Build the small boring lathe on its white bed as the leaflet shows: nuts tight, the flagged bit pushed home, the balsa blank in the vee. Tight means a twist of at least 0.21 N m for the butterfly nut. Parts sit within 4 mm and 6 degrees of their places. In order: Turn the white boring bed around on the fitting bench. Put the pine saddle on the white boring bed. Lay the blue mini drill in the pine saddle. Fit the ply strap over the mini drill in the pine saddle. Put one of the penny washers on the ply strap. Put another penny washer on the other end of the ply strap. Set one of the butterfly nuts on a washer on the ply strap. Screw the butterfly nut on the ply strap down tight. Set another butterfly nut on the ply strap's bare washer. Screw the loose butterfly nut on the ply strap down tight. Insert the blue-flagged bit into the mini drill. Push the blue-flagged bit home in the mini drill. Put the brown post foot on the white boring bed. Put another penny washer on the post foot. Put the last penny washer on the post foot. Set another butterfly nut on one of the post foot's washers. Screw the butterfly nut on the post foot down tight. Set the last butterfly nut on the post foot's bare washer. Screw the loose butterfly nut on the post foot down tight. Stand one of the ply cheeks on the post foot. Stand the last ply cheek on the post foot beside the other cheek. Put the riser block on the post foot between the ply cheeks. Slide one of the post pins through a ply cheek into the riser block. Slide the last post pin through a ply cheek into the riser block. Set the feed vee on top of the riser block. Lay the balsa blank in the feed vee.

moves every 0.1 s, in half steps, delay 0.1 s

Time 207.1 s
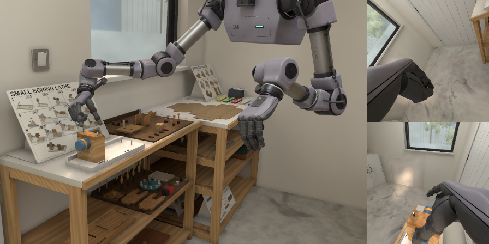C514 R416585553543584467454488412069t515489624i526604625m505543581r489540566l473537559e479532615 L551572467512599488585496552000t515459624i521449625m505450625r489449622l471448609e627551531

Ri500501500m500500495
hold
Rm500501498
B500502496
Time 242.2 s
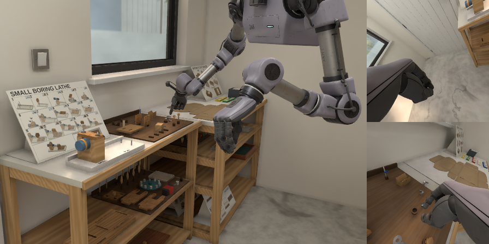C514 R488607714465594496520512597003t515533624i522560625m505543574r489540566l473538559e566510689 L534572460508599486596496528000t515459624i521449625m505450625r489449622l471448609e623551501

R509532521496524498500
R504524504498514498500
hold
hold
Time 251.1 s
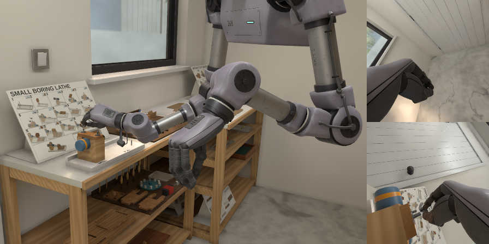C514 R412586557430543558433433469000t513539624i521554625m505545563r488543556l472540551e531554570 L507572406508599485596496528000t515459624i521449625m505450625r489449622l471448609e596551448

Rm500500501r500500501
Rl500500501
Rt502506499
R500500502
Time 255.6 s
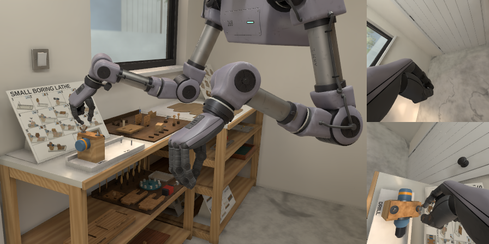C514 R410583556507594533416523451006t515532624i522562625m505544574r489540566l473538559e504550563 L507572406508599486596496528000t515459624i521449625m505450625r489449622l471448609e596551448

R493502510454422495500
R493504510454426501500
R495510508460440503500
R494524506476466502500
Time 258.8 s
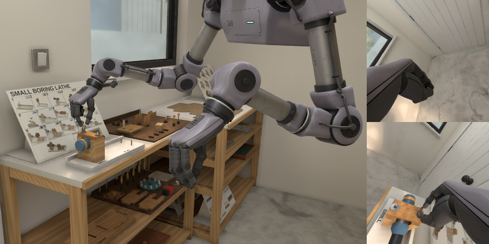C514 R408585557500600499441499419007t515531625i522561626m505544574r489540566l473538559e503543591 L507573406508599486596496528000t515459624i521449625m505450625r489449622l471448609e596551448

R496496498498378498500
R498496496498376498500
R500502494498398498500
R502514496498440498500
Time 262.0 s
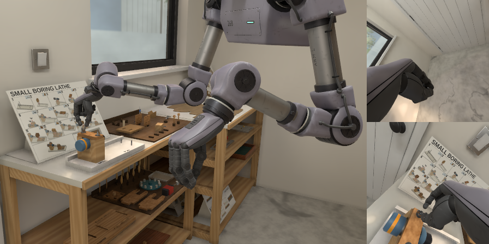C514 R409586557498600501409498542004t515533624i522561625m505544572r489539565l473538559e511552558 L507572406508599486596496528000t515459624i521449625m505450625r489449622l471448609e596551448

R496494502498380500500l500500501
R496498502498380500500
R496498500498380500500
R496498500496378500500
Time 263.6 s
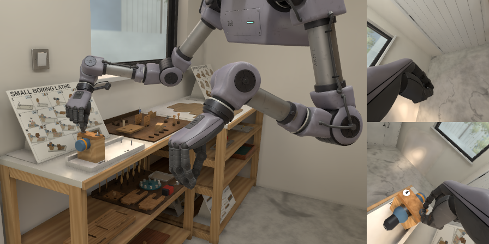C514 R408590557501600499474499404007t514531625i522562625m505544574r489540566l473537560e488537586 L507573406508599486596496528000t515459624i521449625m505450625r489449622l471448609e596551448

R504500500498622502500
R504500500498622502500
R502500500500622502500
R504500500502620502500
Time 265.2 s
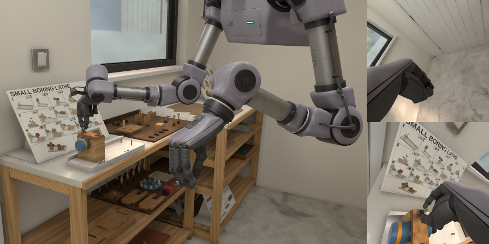C514 R410587557499600501436498577005t516532624i522561626m505544574r489540566l473537560e504549550 L507572406508599486596496528000t515459624i521449625m505450625r489449622l471448609e596551448

R496486502498378502500
R498492502498378500500
R496496500498376500500
R496498500498380500500
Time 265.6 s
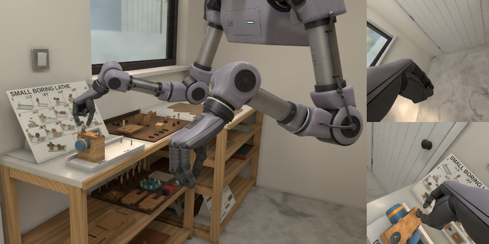C514 R409585557498600501400498500006t515532624i522561626m505544574r489540566l473537560e513552570 L507572406508599486596496528000t515459624i521449625m505450625r489449622l471448609e596551448

R496498498496380500500
R496496498496378500500
R496496498496378500500
R496496498496378498500
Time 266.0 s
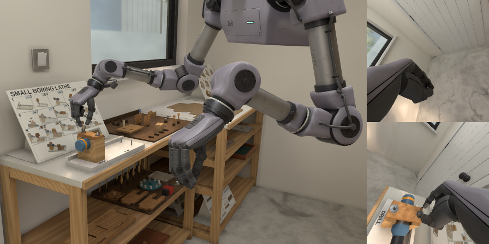C514 R409586557499600500428499431006t515532624i522561626m505544574r489540566l473537560e504544590 L507573406508599486596496528000t515459624i521449625m505450625r489449622l471448609e596551448

R496496498496380498500
R496496496498378498500
R500498494498388498500
R502508494498428498500
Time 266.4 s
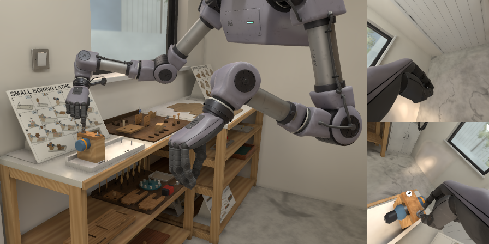C514 R408586557500600498516498401006t515532624i522561626m505544574r489540566l473537560e483535584 L507572406508599485596496528000t515459624i521449625m505450625r489449622l471448609e596551448

R502520496500470496500
R502520500
hold
R500500500500500500500
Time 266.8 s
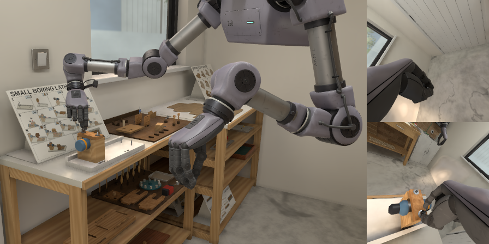C514 R408589556502600498538497407006t515532624i522561626m505544574r489540566l473537560e473529575 L507572406508599485596496528000t515459624i521449625m505450625r489449622l471448609e596551448

hold
hold
R498504502500548500500
R498510504502596500500
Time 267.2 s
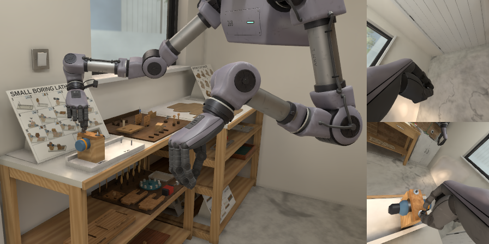C514 R408589556502600498538497407006t515532624i522561626m505544574r489540566l473537560e473529575 L507572406508599486596496528000t515459624i521449625m505450625r489449622l471448609e596551448

R507510508500620500500
R504504502498622502500
R504502502498622502500
R504500500498622502500t501500500
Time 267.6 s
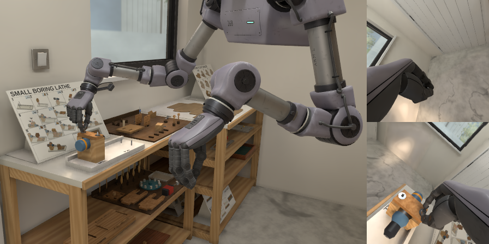C514 R408590557500600499453499412006t514532624i522562626m505544574r489540566l473537560e494540589 L507572406508599486596496528000t515459624i521449625m505450625r489449622l471448609e596551448

R504500500498620502500i500499499
R504500500500622502500t502500500
R502500500502622502500
R502500498502622502500i500498500
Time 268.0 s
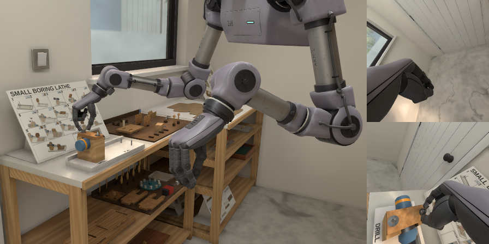C514 R409590557499600498402499478007t515531624i522562625m505544574r489540566l473537560e511549582 L507572406508599485596496528000t515459624i521449625m505450625r489449622l471448609e596551448

R502500498502622502500
R502498498504624502500
R502498498504622500500t501501501
R502500496504622500500
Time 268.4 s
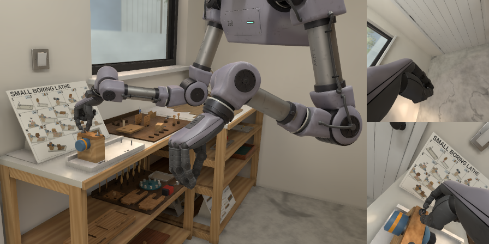C514 R409590557498600499415499552007t516531624i522561626m505544574r489540566l473537560e511552559 L507572406508599485596496528000t515459624i521449625m505450625r489449622l471448609e596551448

R502500496504620500500
R502496496504608498500t500502500
R500490500502526498500t500502499
R500486504502436498500
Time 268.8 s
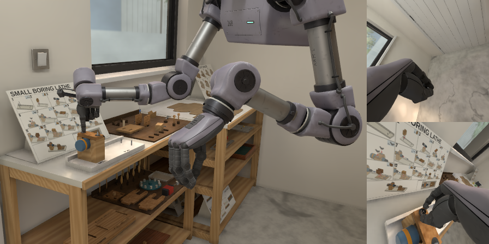C514 R409590556499600502486498599006t515531625i522561626m505544574r489540566l473537560e496545545 L506572406508599485596496528000t515459624i521449625m505450625r489449622l471448609e596551448

R504484506502390500500i500501500
R498482504500382500500t500499500i500501500
R496484504500378500500
R498488504498378502500
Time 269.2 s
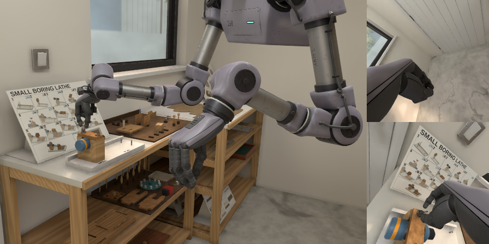C514 R409586557499600501421498562005t515532624i522561625m505544574r489540566l473537560e508551554 L507572406508599486596496528000t515459624i521449625m505450625r489449622l471448609e596551448

R498492502498378502500
R496496500498378502500
R496498498498378500500
R496498498498378500500
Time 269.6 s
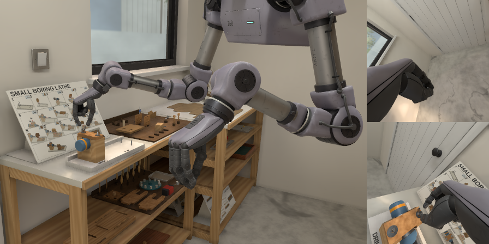C514 R409586557498600500402498479006t515532625i522561625m505544574r489540566l473537560e513551576 L507572406508599486596496528000t515459624i521449625m505450625r489449622l471448609e596551448

R496496498496378498500
R496496498496378498500
R496496498496378498500
R498498498496376498500
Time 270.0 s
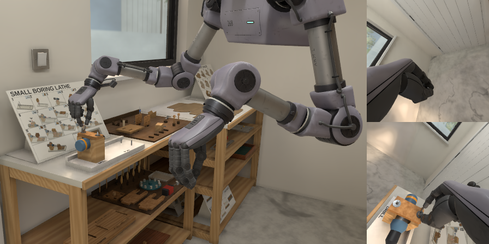C514 R408586557499600499452499412006t515532625i522561625m505544574r489540566l473537560e500542591 L507573406508599486596496528000t515459624i521449625m505450625r489449622l471448609e596551448

R498496496496376498500
R498498494498386498500
R500510494498428498500
R502522496500480498500
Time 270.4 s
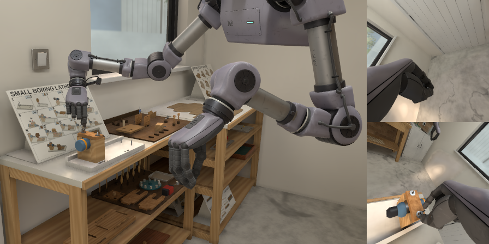C514 R408586557500600498526498403006t515532625i522561625m505544574r489540566l473537560e478532579 L506572406508599485596496528000t515459624i521449625m505450625r489449622l471448609e596551448

R504524504502542498500
R502518504502592500500
R502510506500618500500
R504504502498620500500
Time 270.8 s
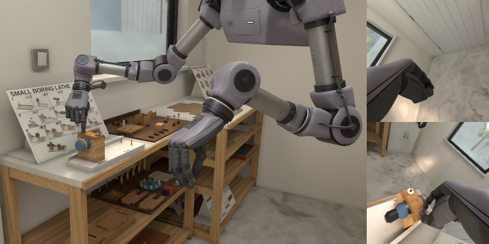C514 R408590557501600499494499400006t515532624i522562625m505544574r489540566l473537560e482535582 L506573406508599486596496528000t515459624i521449625m505450625r489449622l471448609e596551448

R504500500498620502500
R504500500498622502500
R504500500498622502500
R502498500500624502500i500499500
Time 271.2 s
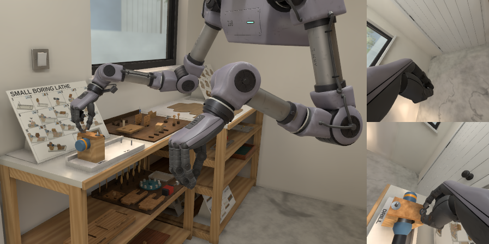C514 R409590557500600498420499440007t515531625i522562626m505544574r489540566l473537560e504544589 L507573406508599486596496528000t515459624i521449625m505450625r489449622l471448609e596551448

R502498500502622502500
R502500498502620502500
R502500498502624502500t501501499
R502500498504622502500i500499500
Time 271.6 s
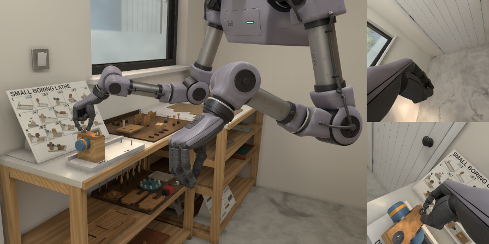C514 R409590557498600498402499521007t515531625i522562626m505544574r489540566l473537560e514552570 L507572406508599485596496528000t515459624i521449625m505450625r489449622l471448609e596551448

R502500498504624500500
R502498496504624500500
R502498496504624500500t500501500
R502496496504604500500
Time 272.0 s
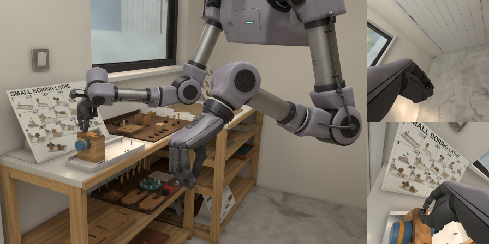C514 R409590557498600501454498589006t515531624i522561626m505544574r489540566l473537560e505549550 L506572406508599485596496528000t515459624i521449625m505450625r489449622l471448609e596551448

R500490500502526498500t500501501
R500484504500438498500
R502484506500390498500
R498482504500380500500
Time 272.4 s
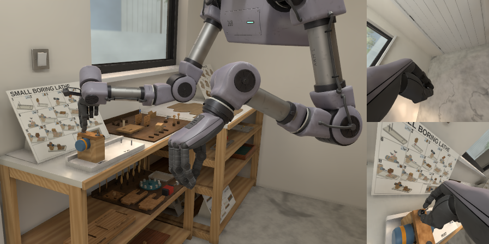C514 R410588557499600501455498589005t515532625i522561626m505544574r489540566l473537560e500547547 L507573406508599486596496528000t515459624i521449625m505450625r489449622l471448609e596551448

R496484502500376502500t500499500
R498488504500378502500
R498492502498378502500
R496494500498376502500
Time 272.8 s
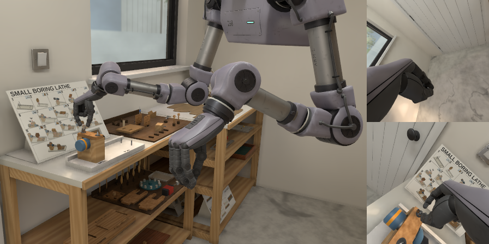C514 R409586557498600501402498522006t515531625i522561626m505544574r489540566l473537560e512552563 L507572406508599486596496528000t515459624i521449625m505450625r489449622l471448609e596551448

R496498500498380500500
R496498498496378500500
R496496498496380498500
R496496498496378498500
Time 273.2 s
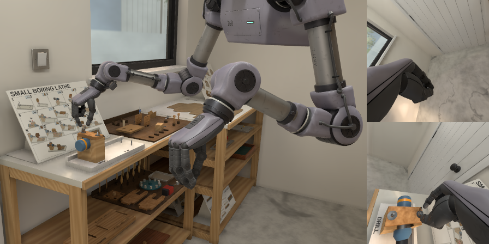C514 R409586557498600500420498440006t515531625i522561626m505544574r489540566l473537560e508547586 L507572406508599486596496528000t515459624i521449625m505450625r489449622l471448609e596551448

R494496496496376498500
R496496496496378500500
R498496496496380498500
R500498496498386498500
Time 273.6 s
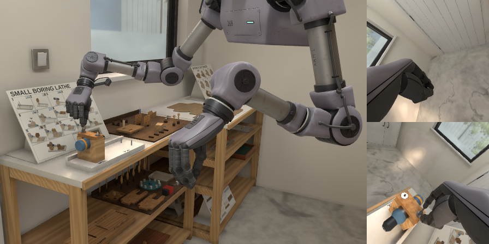C514 R408586557500600498494498400006t515531625i522561626m505544574r489540566l473537560e489537588 L507572406508599485596496528000t515459624i521449625m505450625r489449622l471448609e596551448

R500508494498424498500
R502520496
R504520500
hold
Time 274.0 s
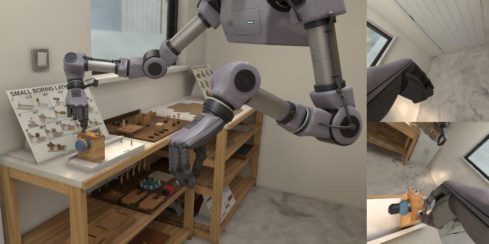C514 R408589556501600498538497407006t515531625i522561626m505544574r489540566l473537560e474529575 L507572406508599485596496528000t515459624i521449625m505450625r489449622l471448609e596551448

hold
hold
R498506502502548500500
R498510504502596500500
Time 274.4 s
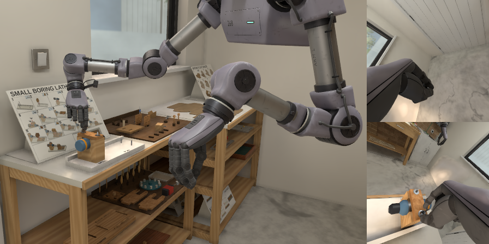C514 R408589556501600498535498406006t515531625i522561626m505544574r489540566l473537560e474529575 L506572406508599485596496528000t515459624i521449625m505450625r489449622l471448609e596551448

R506510506500618500500
R504504502498620502500
R504502502498624502500
R504500502498624502500
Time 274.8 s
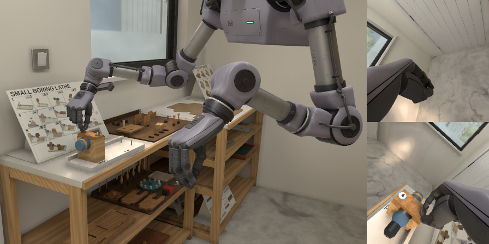C514 R408590557500600499453499412007t514531625i522561626m505544574r489540566l473537560e494540588 L507572406508599486596496528000t515459624i521449625m505450625r489449622l471448609e596551448

R502500500498620504500t501501499
R502500500500620504500i500500499
R502498500500622502500
R504498500502624502500t501502500
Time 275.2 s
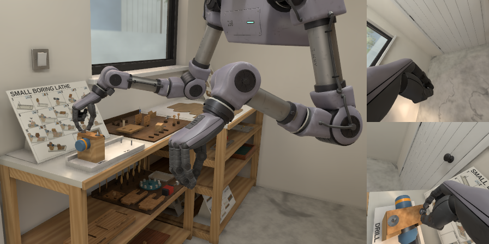C514 R409590557499600498402498478007t515531624i522561625m505544574r489540566l473537560e511549582 L507572406508599485596496528000t515459624i521449625m505450625r489449622l471448609e596551448

R502498498502624502500
R502498498504622502500i500499500
R500498498504620500500
R500498498504620500500i500499501
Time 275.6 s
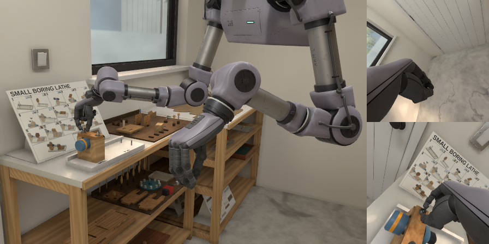C514 R410590557498600500421498561006t515532624i522562625m505544574r489540566l473537560e512552559 L507572406508599485596496528000t515459624i521449625m505450625r489449622l471448609e596551448

R500498498504622500500
R502496498504606500500t500501500
R500490500502526498500t500501500
R500486502502438498500
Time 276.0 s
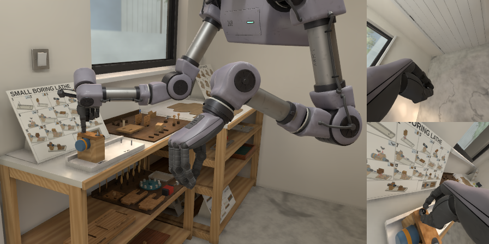C514 R409590556498600502485498599006t515532625i522561626m505544574r489540566l473537560e496545545 L506572406508599485596496528000t515459624i521449625m505450625r489449622l471448609e596551448

R502484506500390500500t501500500
R500482504500380500500
R496484504500378502500
R496488504500378502500
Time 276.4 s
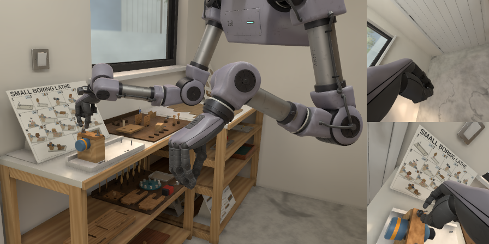C514 R409587557499600501421498561006t515532625i522561626m505544574r489540566l473537560e508551554 L507572406508599486596496528000t515459624i521449625m505450625r489449622l471448609e596551448

R498492502498380502500
R496496500498378500500
R496498500498378500500
R496498498496380500500
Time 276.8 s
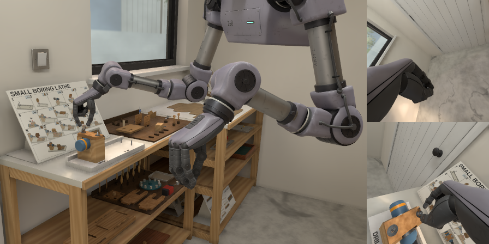C514 R409586557498600501401498489006t515532625i522561626m505544574r489540566l473537560e513551576 L507572406508599486596496528000t515459624i521449625m505450625r489449622l471448609e596551448

R496496498496376498500
R496496498496378498500
R496496498496380500500
R498496498496380498500
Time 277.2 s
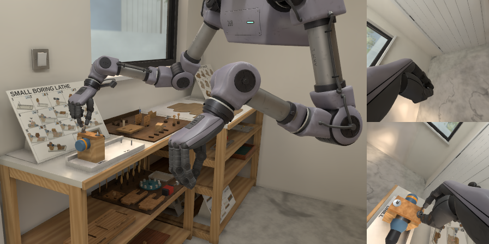C514 R408586557499600499453499411006t515532625i522561626m505544574r489540566l473537560e500542591 L507572406508599486596496528000t515459624i521449625m505450625r489449622l471448609e596551448

R498496496498378498500
R498498494498386498500
R500510494498428498500
R502522496500478496500
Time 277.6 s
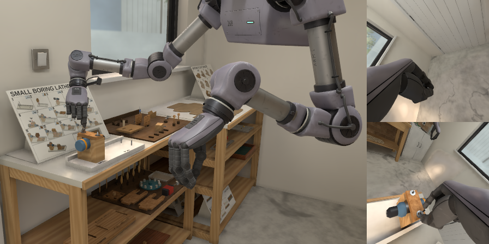C514 R408586556500600498533498405006t515532625i522561626m505544574r489540566l473537560e478532579 L506572406508599485596496528000t515459624i521449625m505450625r489449622l471448609e596551448

R504526502502544498500
R500518502502592500500
R504508506500616500500
R504502502498620500500
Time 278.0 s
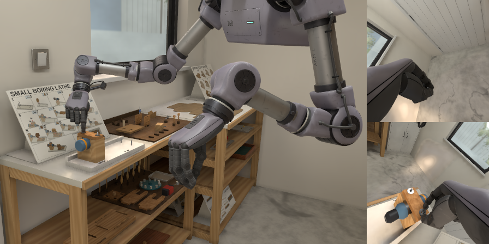C514 R408590557501600499495499400006t515532625i522561626m505544574r489540566l473537560e483535582 L507573406508599486596496528000t515459624i521449625m505450625r489449622l471448609e596551448

R504500502498622502500i500500499
R504500500498620502500
R504500500498622502500
R502498500500624504500
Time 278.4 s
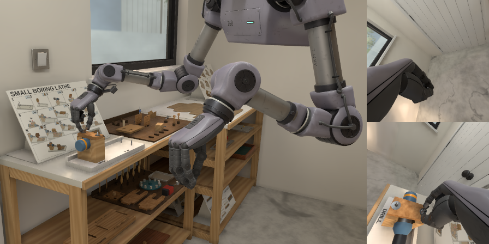C514 R409591557500600499421499439007t515531625i522562625m505544574r489540566l473537560e504544589 L507573406508599486596496528000t515459624i521449625m505450625r489449622l471448609e596551448

R502498498500624504500
R502498498502624502500i500499500
R502498498502622500500
R502498498502622502500
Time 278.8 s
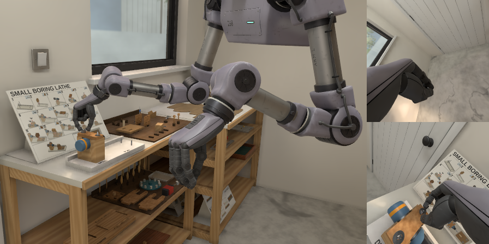C514 R409591557498600499403499523007t515531625i522562625m505544574r489540566l473537560e514552570 L507572406508599485596496528000t515459624i521449625m505450625r489449622l471448609e596551448

R502500498504620502500i500499500
R502500496504624500500
R500498496502622498500i500499500
R500496498502606500500
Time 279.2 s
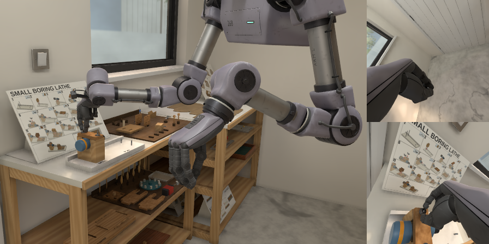C514 R410591557498600501454499589006t515531625i522561626m505544574r489540566l473537560e505550550 L506572406508599485596496528000t515459624i521449625m505450625r489449622l471448609e596551448

R500490500504528500500
R502484502502438498500
R502484506500392498500
R498482506500382500500
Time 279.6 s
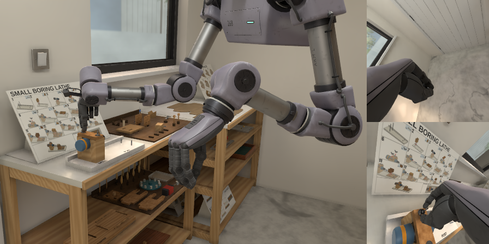C514 R410589557499600501454498589006t515531625i522561625m505544574r489540566l473537560e500547547 L507572406508599486596496528000t515459624i521449625m505450625r489449622l471448609e596551448

R496484504500378502500i500501500
R498488502498380502500
R496492500498378502500
R496494500498380502500
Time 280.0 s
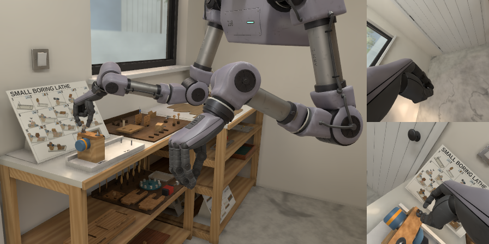C514 R409586557498600501402498522006t515531625i522561625m505544574r489540566l473537560e513552564 L507572406508599486596496528000t515459624i521449625m505450625r489449622l471448609e596551448

R496498500498380500500
R496498500498378498500
R496496498496378498500
R496496498496380498500
